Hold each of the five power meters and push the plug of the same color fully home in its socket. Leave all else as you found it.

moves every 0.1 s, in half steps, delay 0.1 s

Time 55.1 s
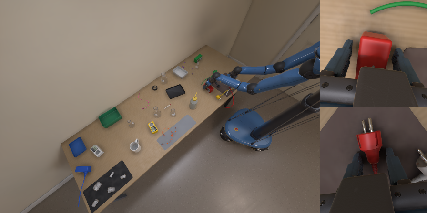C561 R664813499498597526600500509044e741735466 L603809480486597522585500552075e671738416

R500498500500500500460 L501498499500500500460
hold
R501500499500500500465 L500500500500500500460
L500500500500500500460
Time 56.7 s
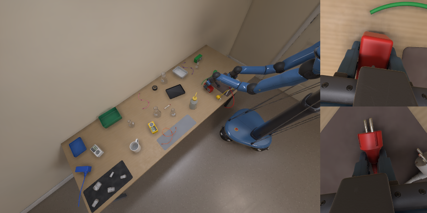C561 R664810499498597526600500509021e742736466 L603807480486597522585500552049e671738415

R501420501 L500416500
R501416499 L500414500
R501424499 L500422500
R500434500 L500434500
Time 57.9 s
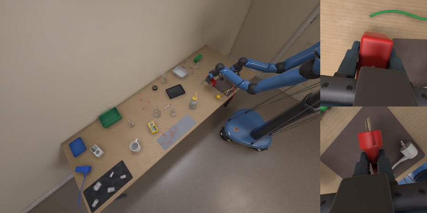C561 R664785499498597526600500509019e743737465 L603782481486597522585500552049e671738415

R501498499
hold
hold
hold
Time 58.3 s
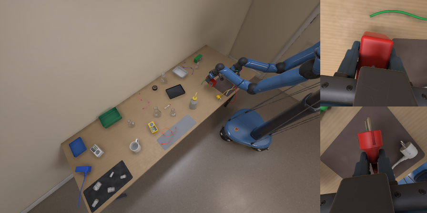C561 R664785499498597526600500509019e743737465 L603782481486597522585500552049e671738415

hold
hold
hold
hold
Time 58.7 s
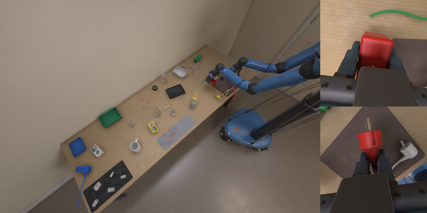C561 R664785499498597526600500509019e743737465 L603782481486597522585500552049e671738415

hold
hold
hold
hold
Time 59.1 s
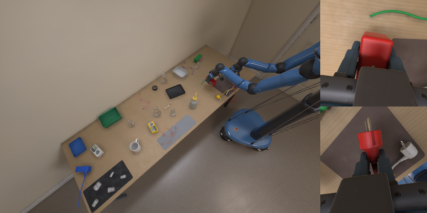C561 R664785499498597526600500509019e743737465 L603782481486597522585500552049e671738415

hold
hold
hold
hold
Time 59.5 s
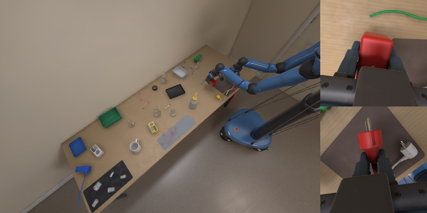C561 R664785499498597526600500509019e743737465 L603782481486597522585500552049e671738415

hold
hold
hold
hold
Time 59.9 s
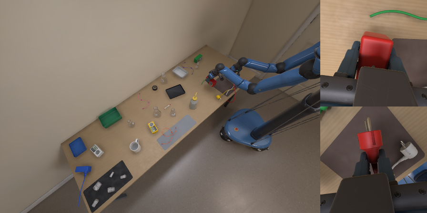C561 R664785499498597526600500509019e743737465 L603782481486597522585500552049e671738415

hold
hold
hold
hold
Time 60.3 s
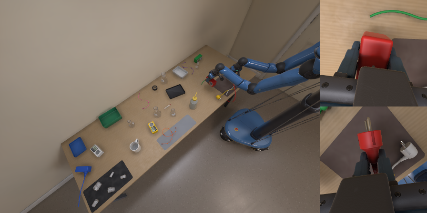C561 R664785499498597526600500509019e743737465 L603782481486597522585500552049e671738415

hold
R500498508498502513500 L515494513497490497500
R499500517495502524500 L531488531497478494500
R505500526491502535500 L546482550498468491500
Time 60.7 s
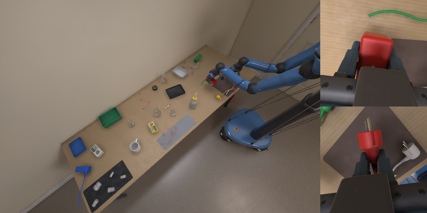C561 R664785501490596524599509508019e747739466 L606781484487597520581499559049e671738417

R506500533491502543500 L557480562496460490500
R503498536492504548500 L561480566495456488500
R501496534492504548500 L562480565496456487500
R501496534492504548500 L561478564496456487500
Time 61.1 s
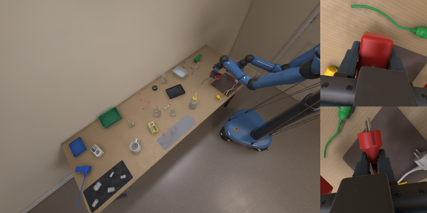C561 R665785508458589519591542505019e762744466 L620777498490599513557495582049e673734427

R503494533491504549500 L561478564498456489500
R503494533491502549500 L561480564498456489500
R504492534492502548500 L562480565496456487500
R506492536492504548500 L562478565496456487500
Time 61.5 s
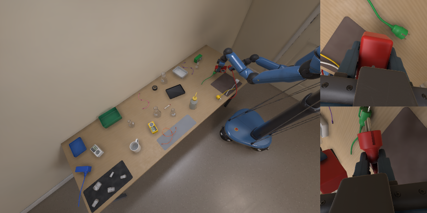C561 R665784516429569515570572499019e774747463 L633773512495600507526494596049e674728438

R506492536489504548500 L562478565495458488500
R507492534491504546500 L562480565498458489500
R508490533491504546500 L559480565498456489500
R507490531491504543500 L554480559498458489500
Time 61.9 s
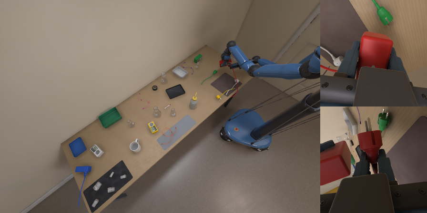C561 R667782523410541514540591492019e779748462 L647769526502600503493497600049e676718450

R507490529493504539500 L551480553498464491500
R506492524496502531500 L541486541498472491500
R504492516496502522500 L527488529499482493500
R501494507498500513500 L514492515500490497500
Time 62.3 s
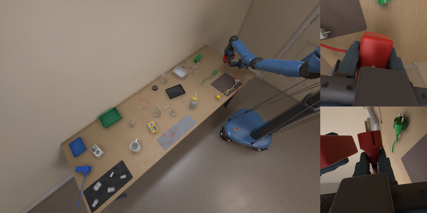C561 R668781529403519515517598488019e778747464 L656766536507600502471500596049e678709459

hold
hold
hold
hold
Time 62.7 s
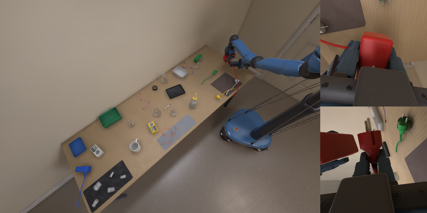C561 R668781529403517514515598488019e778747465 L656766536507600502470500595049e678708459

hold
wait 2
R497494473505498493500 L493502490500500503500
R494490443510494488500 L484510479501500507500
R491488416516488482500 L477516469502500511500
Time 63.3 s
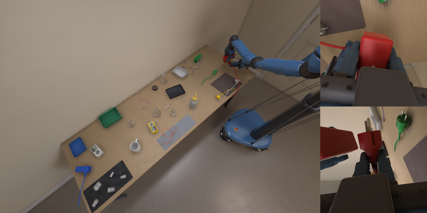C561 R667780524403521513520598492019e780748462 L654767534504600502470499595049e678711457

R489486399522486477500 L471520462501498516500
R489484391524484476500 L469522460501498516500
R487482398522484477500 L469522463501500516500
R483484434519488480500 L472520466499500514500
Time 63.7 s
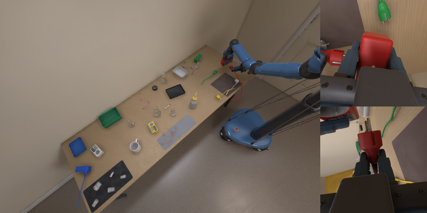C561 R664777501407537508538592511019e787748455 L648772526493600503470494595049e680720449

R480488475515490484500 L473518471500498511500
R481490509507494490500 L480514478501498510500
R488496525 L488508487501500507500
R495498518
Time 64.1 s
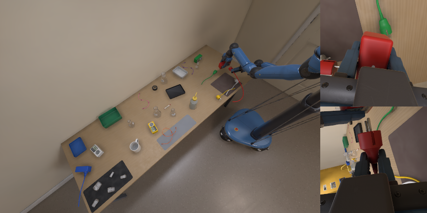C561 R660775501410544506544588519019e783748457 L643776521485599504469492595049e681725445

hold
hold
hold
hold
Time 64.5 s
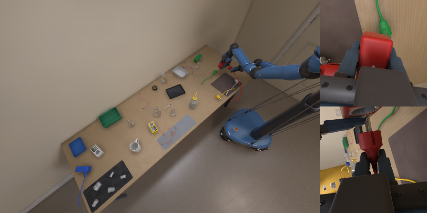C561 R661775501410544506544588519019e782748457 L643776521485599504470492595049e681725445

hold
hold
hold
hold
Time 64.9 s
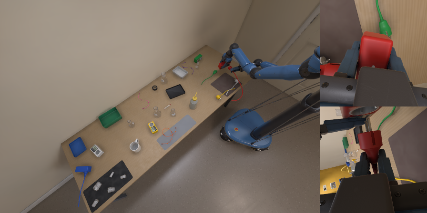C561 R660775501410544506544588519019e782748457 L643776521485599504470492595049e681725445

hold
hold
hold
hold
